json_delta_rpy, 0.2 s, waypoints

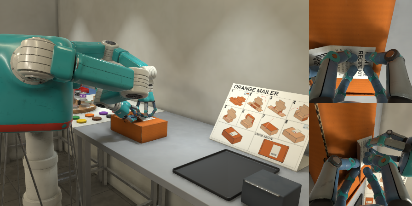R 409 170 102, 76 42 -50, 65 -46 60, 13, tips 0 -10 118, 15 0 121, 0 16 122, -10 0 118. L 473 211 88, 0 1 -100, 30 96 1, 23, tips 0 20 119, 16 0 119, 0 -17 118, -17 0 118. Base. Camera 131 -1082 448, 28 94 -21, 96 -28 4

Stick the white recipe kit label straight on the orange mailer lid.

{"right": {"position": {"x": -1.5, "y": -0.5, "z": 2.7}, "rotation": {"roll": 0.0, "pitch": -0.1, "yaw": 0.1}, "grip": 0.23, "thumb": {"thumb_x": 0.0, "thumb_y": -10.4, "thumb_z": 4.8}, "index": {"index_x": 6.0, "index_y": 0.0, "index_z": 2.0}, "middle": {"middle_x": 0.0, "middle_y": 4.7, "middle_z": 2.2}, "ring": {"ring_x": -17.3, "ring_y": 0.0, "ring_z": 3.9}}, "left": {"position": {"x": -1.5, "y": -0.6, "z": -3.4}, "rotation": {"roll": -0.2, "pitch": 0.3, "yaw": -0.1}, "grip": 0.32, "thumb": {"thumb_x": 0.0, "thumb_y": 8.3, "thumb_z": 3.5}, "index": {"index_x": 10.5, "index_y": 0.0, "index_z": 3.8}, "middle": {"middle_x": 0.0, "middle_y": -10.1, "middle_z": 3.5}, "ring": {"ring_x": -9.9, "ring_y": 0.0, "ring_z": 3.7}}, "base": {"forward": -0.1, "left": 0.0, "turn_left": 0.0}}
